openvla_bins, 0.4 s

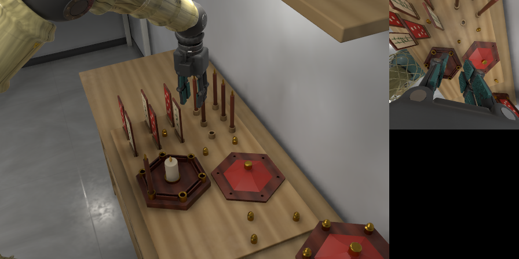R -4 -93 1199, 4 77 64, 93 20 -30, 36. Base. Camera 974, -5 -76 -65

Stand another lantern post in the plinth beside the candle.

164 106 165 127 85 91 81 128 128 128
